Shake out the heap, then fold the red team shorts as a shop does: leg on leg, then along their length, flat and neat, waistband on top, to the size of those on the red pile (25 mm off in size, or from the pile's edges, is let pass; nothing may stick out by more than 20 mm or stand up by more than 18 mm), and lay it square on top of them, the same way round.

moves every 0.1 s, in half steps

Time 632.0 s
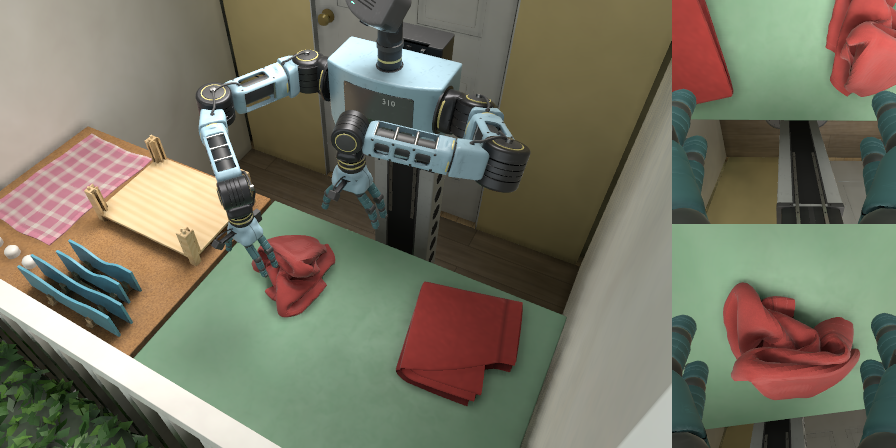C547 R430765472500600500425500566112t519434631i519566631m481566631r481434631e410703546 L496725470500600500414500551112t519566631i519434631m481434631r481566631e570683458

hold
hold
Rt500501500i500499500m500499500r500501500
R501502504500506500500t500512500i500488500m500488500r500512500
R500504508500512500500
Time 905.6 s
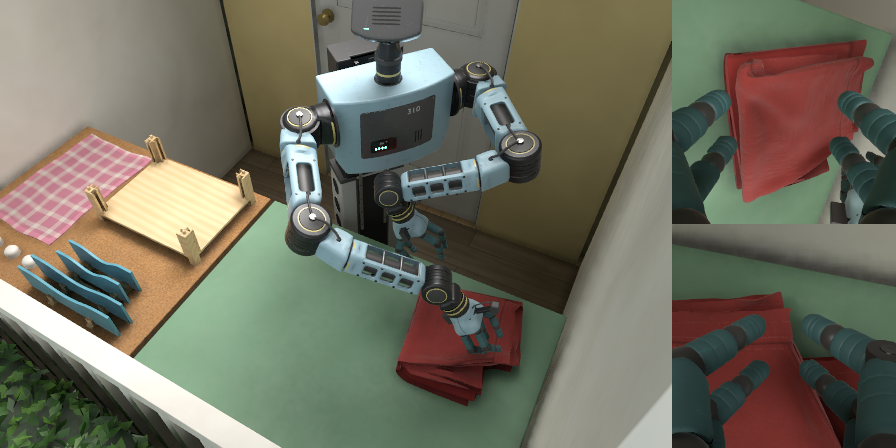C547 R573788419560577480469499405022t519481631i519519631m481519631r481481631e471719452 L541772475544588486584453472069t519543631i519457631m481457631r481543631e590708490

R535526536499500493500
R531528532499500493500
R528532529
R524534524499500496500
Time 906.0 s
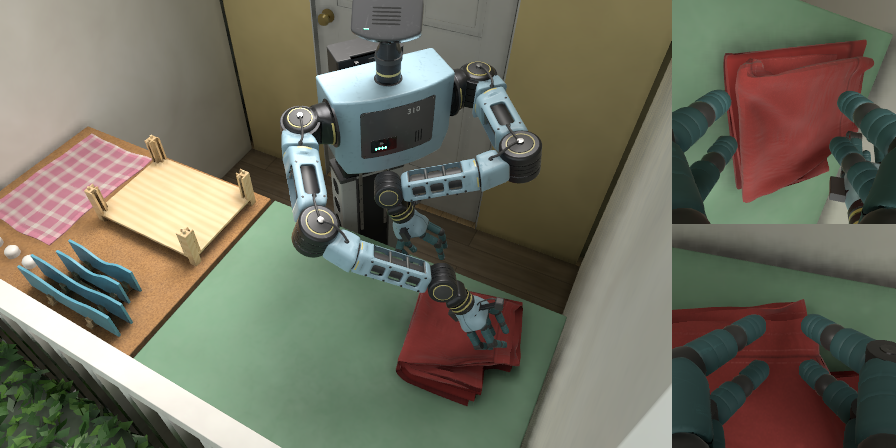C547 R578792423563575479469500405022t519481631i519519631m481519631r481481631e475723453 L541772475544588486584453472069t519543631i519457631m481457631r481543631e590708490

R522538520
R520538517
R515538513
R511532511
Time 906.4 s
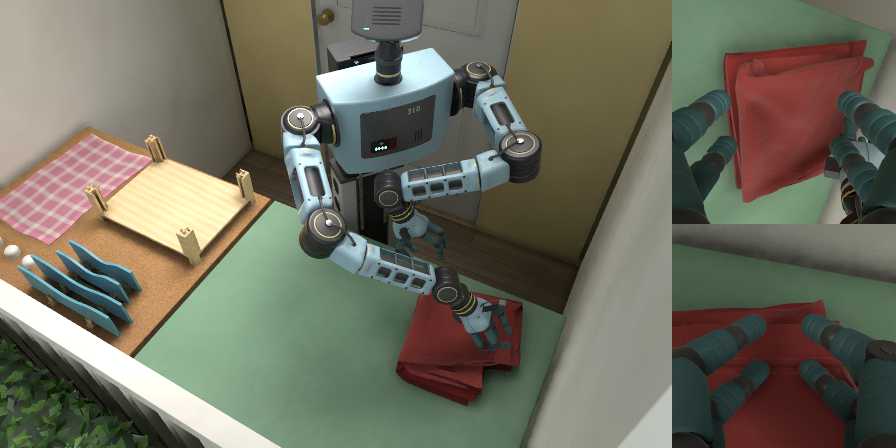C547 R581798426563574479469500405022t519481631i519519631m481519631r481481631e478727455 L541772475544588486584453472069t519543631i519457631m481457631r481543631e590708490

R507526507
R506520506
R503514503
R504510501
